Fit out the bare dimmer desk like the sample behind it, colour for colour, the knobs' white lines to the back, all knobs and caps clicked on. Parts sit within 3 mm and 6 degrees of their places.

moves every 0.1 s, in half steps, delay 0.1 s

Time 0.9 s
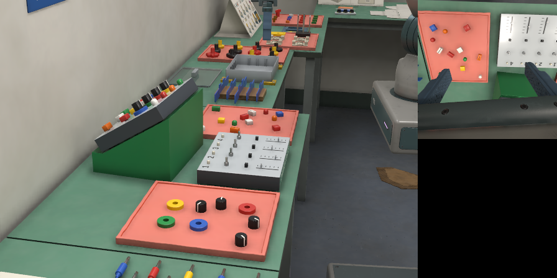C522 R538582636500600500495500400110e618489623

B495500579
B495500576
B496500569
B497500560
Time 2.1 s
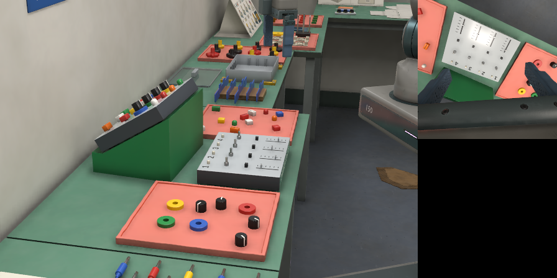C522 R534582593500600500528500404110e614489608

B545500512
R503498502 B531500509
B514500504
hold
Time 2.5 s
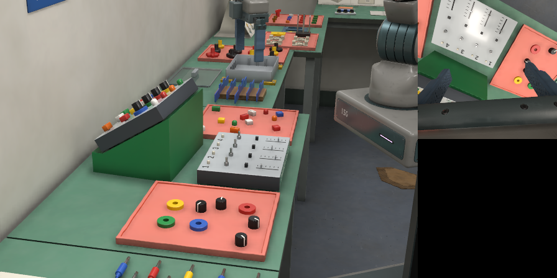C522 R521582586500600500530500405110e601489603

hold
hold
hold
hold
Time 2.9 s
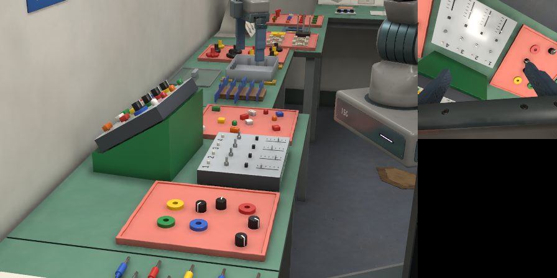C522 R522582587500600500530500405110e602489603

hold
E490500
E465500
E431500
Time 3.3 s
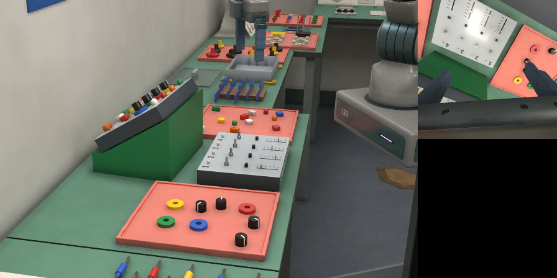C522 R522582587500600500530500405110e602489603

E400500
E382500
E384500
E405500
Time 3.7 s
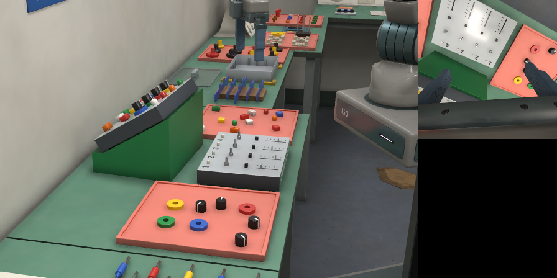C522 R522582587500600500530500405110e602489603

E440500
hold
hold
hold
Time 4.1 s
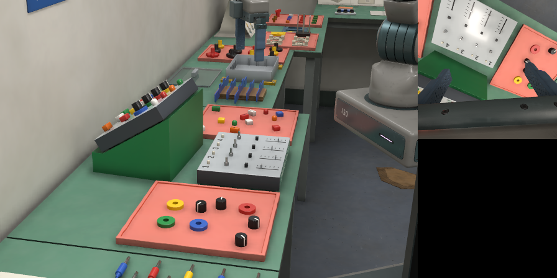C522 R522582587500600500530500405110e602489603

hold
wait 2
R500510514
R499524533500502500488
R498546565500506500500
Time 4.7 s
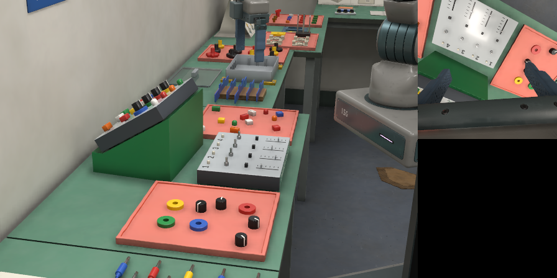C522 R522584590500600500530500404110e601489604

R495566590500510500461
R496578608500516500500
R496582612500522500473
R497582614500524500500
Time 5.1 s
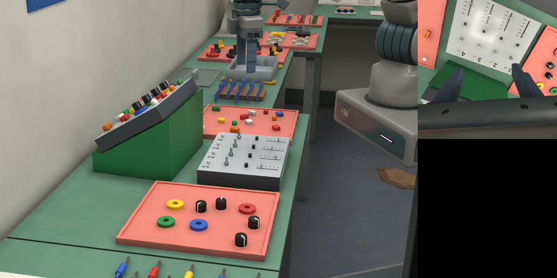C522 R521599609500600500520500402044e594491604

R495582614500526500488
R495582614500526500500
R495582614502528502500
R495582614502526502500
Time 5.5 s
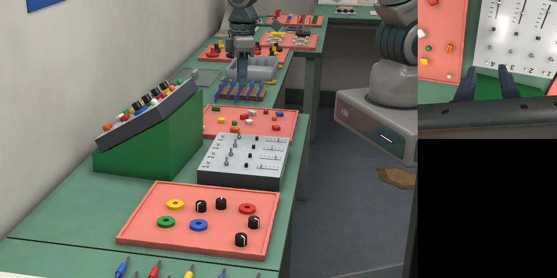C522 R520613629500600499504499400032e583495605

R494582612502526500500e412548533
R495584614500526500500e412554545
R496584612500524500500
R498582607500518502500
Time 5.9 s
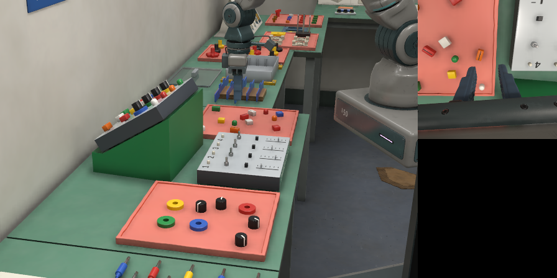C522 R519633655500600500484500401032e561508615

R496578598500512502500
R496562569502508500500
R498544539
R498522512
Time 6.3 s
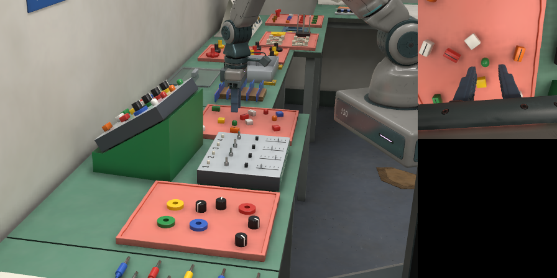C522 R519645670501600500477500403032e553516626

R501508504500500502500
hold
hold
hold
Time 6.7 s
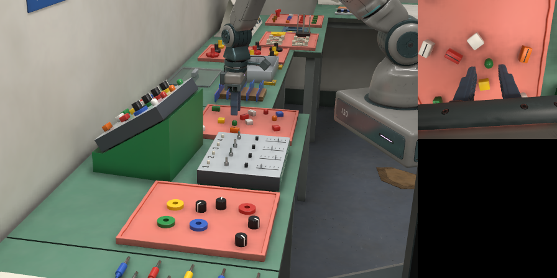C522 R519647671500600500477500403032e551518628

R498518498
R498538498500498500500
R498544498
R498536500
R500522500
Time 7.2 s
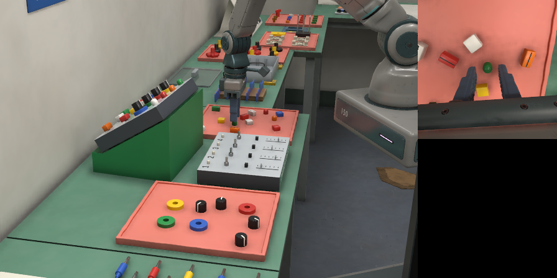C522 R518653670500600500478500402032e548522630

R500512500500500500468
R500504500
hold
hold
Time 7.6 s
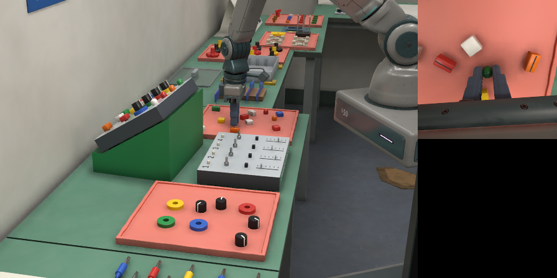C522 R518656670500600500478500402014e547523631

R500498500
R500484498
R501464492
R499444468
R498434436
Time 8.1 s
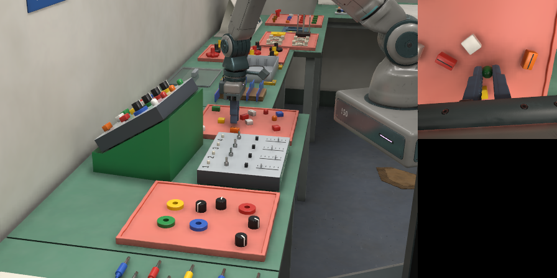C522 R519651669500600500478500402014e550519627

R497446399e536458416
R498466375e533468408
R492482366e529480409
R488486364e527486413
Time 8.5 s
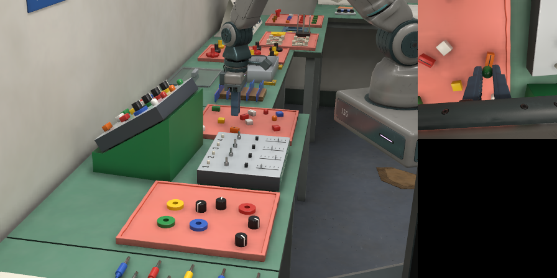C522 R518642648500600500478500402014e557512610

R482488367e526494417
R476490366e524500420
R466490368e522508420
R460490368e519514422
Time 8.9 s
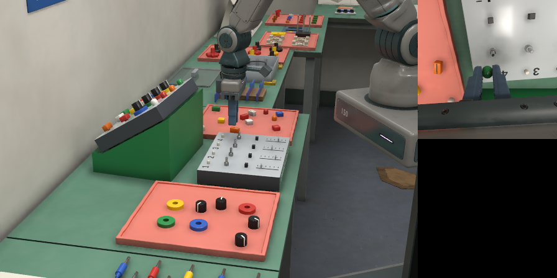C522 R514639621500600500478500402014e562512593

R453490372e513520427
R449492374e508528432
R448504384e499536439
R454518398e492542447
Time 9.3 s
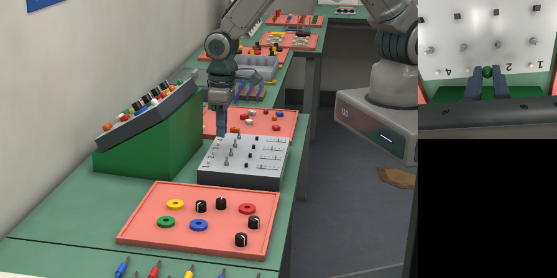C522 R504637596500600500478501402014e564517579

R468530432
R485532466
R495522493
R500510500
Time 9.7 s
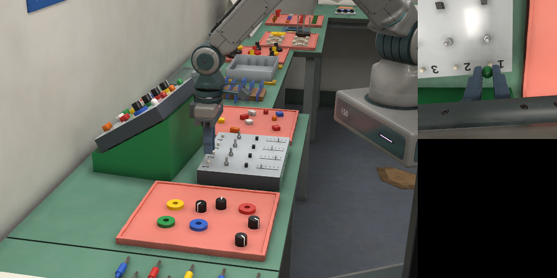C522 R499643583500600500478500402014e561523574

hold
hold
hold
R498506500
R498514498
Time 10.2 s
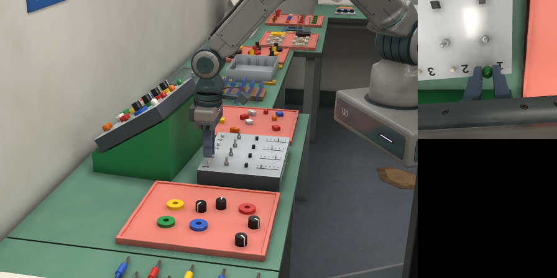C522 R499644583500600500478500402014e561524574

R497518496
R499514496
R502512498
R502516500
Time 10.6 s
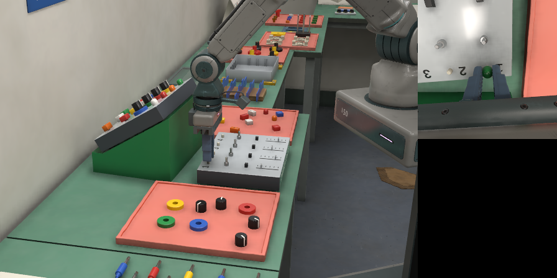C522 R498647583500600500478500402014e560526573

R500524500
R500528500
R500524500
R500522500
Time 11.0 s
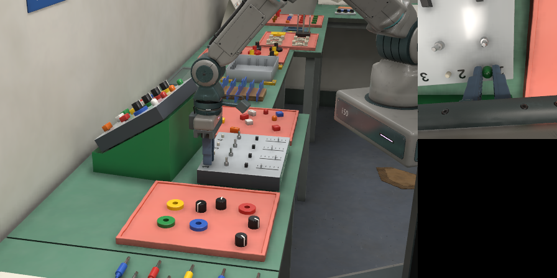C522 R498649583500600500478500402015e558527573

R500508500
R502496500
R502492500500502500500
hold
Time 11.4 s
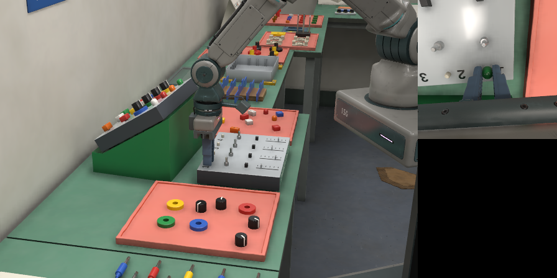C522 R498649583500600500478500402014e559526573

hold
R500492498500500500512
hold
R500494500
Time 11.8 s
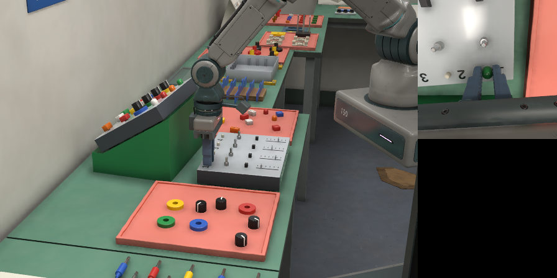C522 R498648583500600500478500402026e559526573

hold
R501498504
R503484506
R506468513
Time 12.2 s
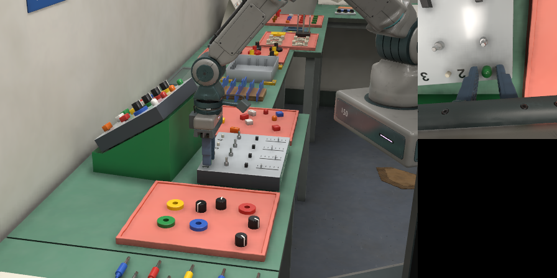C522 R498648583500600500478500402026e560525574

R523460543500498500500
R542462579500496500500
R557474609500490500500e515448560
R562488620500484500503e508454570
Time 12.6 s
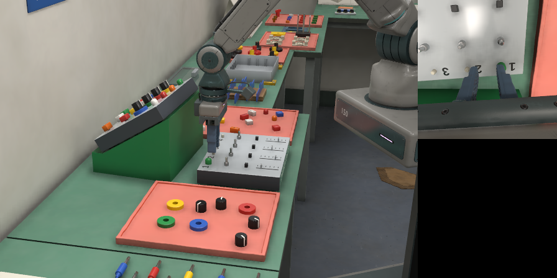C522 R504640594499600500480500402026e563516582

R565498622500478498500e500462579
R565502624500476498500e499466585
R565502624500476500500
R565502624500476500500
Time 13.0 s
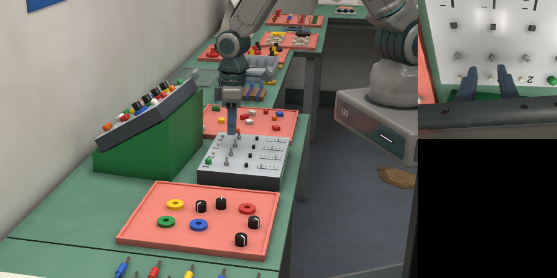C522 R517640619500600500494500400029e563509599

R565500622500474500500
R565502624502474498503
R565502624502476500500
R565502624500476500500
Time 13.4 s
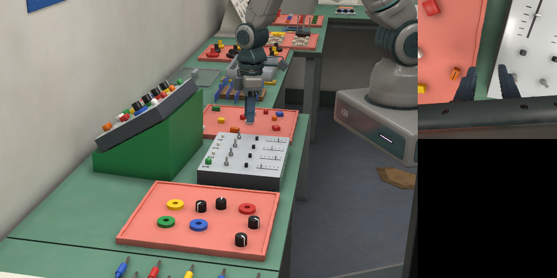C522 R530640643500600500512500401032e565505619

R565502624500476500500
R563506624500478498500
R560516616502484498500e507510588
R554526603500490500500e502520585
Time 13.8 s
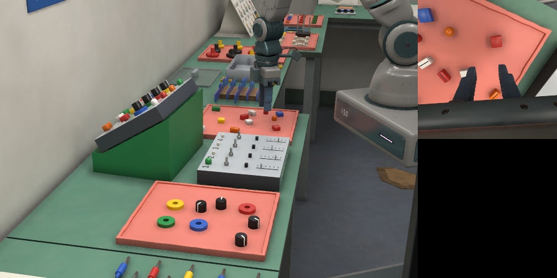C522 R542641665500600500526500403032e568504634

R537536569
R517536536
R505524509
hold
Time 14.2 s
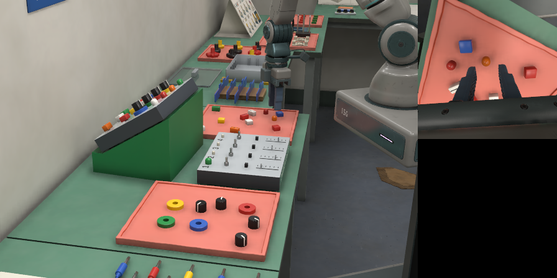C522 R550648681500600499530500405032e567509649

hold
hold
hold
R500514500
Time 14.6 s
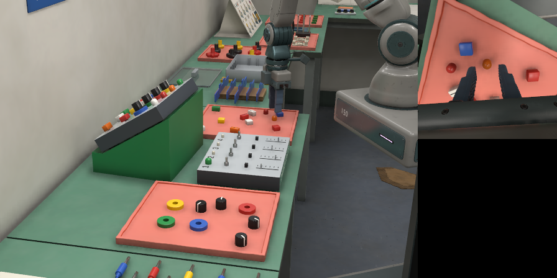C522 R550648681500600500530500405032e567509649

R498526500
R498534500
R498532500
R500522500
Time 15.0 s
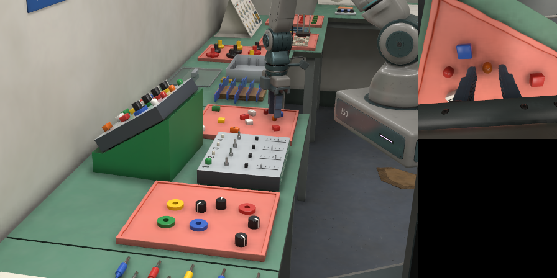C522 R550654681500600500530500405032e564513653

R500512500500500500468
R500504500
hold
hold
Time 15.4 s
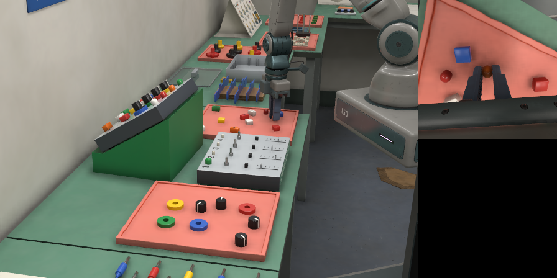C522 R550656681500600500530500405015e564514654

R500498500
R500486498
R497470494
R486448476
R473438452500502500500
